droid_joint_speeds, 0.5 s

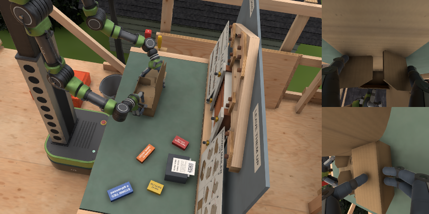R joints 14 1 77 76 -83 64, 519 -140 91, 34 49 -80, -6 -84 -54, 30, tips 0 -24 129, 12 23 131, -12 24 130. L joints 3 7 63 66 -47 148, 533 75 48, -6 -72 -69, 99 -12 4, 126, tips 0 81 142, 12 -68 148, -12 -82 143. Torso joints 835. Base. Camera 703 -1162 1472, -5 60 -80, 98 16 6

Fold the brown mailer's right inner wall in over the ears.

[-0.26, -0.05, 0.18, -0.57, 0.28, 0.23, 0.76, 0.000, 0.000, 0.000, 0.000, 0.000, 0.000, 0.000, -0.001, 0.002, 0.00, 0.00, 0.00, 0.00, 0.00, 0.00, 0.02, 0.000, 0.000, 0.000, 0.000, 0.000, 0.000, 0.000, 0.000, 0.000, 0.000, 0.000, 0.000, 0.000]
